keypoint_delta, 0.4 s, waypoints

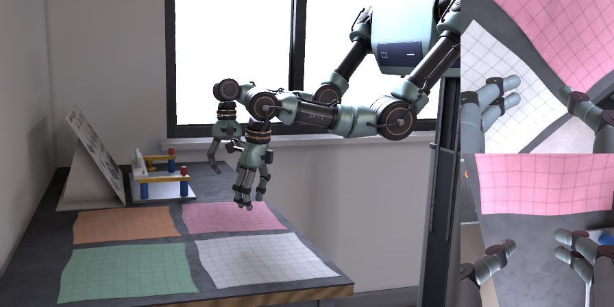R -5 327 1421, 3 99 -11, -98 0 -19, 45, tips 0 -34 145, 12 28 147, -12 28 146. L 54 333 1116, -7 99 10, 56 -5 83, 44, tips 0 34 145, 12 -27 146, -12 -27 146. Base. Camera 426, 0 19 98, 100 -1 0

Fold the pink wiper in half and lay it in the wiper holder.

R498512485495499497503499499t500503500i500503500m500503500 L488509516517499500487499516t500497500i500497500m500497500 B500500500
